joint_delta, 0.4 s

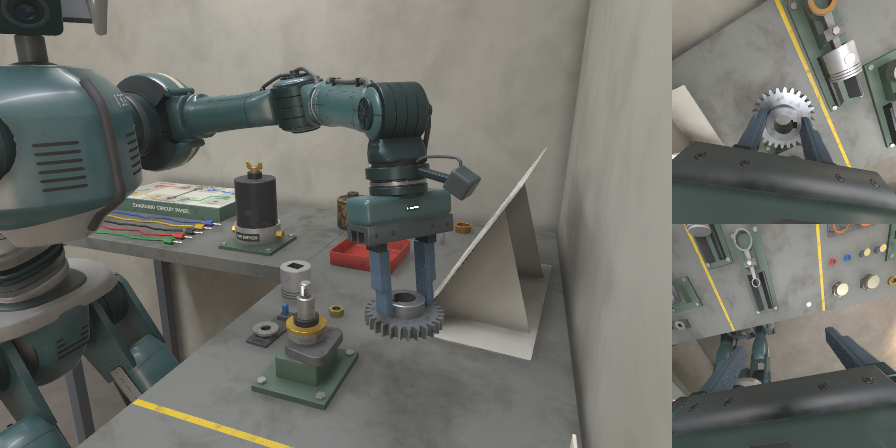R joints 3 123 19 109 -52 98 -153, 331 -369 348, 0 0 -100, 0 -100 0, 110. L joints 98 0 -97 48 99 -80 8, 598 -27 167, 12 -11 -99, -65 -76 0, 45. Torso joints 354. Base. Camera 709 -505 406, -36 88 -29, 93 38 -1

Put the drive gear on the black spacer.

R501499500502500499501500 L506589550724527473209490 T501 B500500500
